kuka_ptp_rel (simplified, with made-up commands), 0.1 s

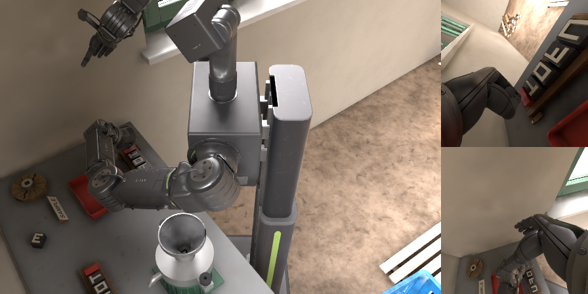R joints -6 147 37 131 -75 74 -8, 430 -209 457, 62 23 -75, 3 -96 -26, 81, tips 13 -10 103, 18 89 104, 3 90 105, -11 90 102, -24 88 86. L joints 63 -11 -93 60 -78 53 87, 390 -239 53, 21 -29 -94, 81 59 0, 0, tips 19 -37 68, 15 -40 104, 5 -37 63, -8 -34 56, -19 -32 50. Torso joints 730. Base. Camera 48 771 1170, 1 -67 -74, -100 -1 0

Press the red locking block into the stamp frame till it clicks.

L: PTP_REL {A1 -0.26, A2 -0.13, A3 -0.06, A4 -0.41, A5 0.01, A6 -0.08, A7 -0.36}
L: SET_index({index_x 0.2, index_y 0.9, index_z -0.4})
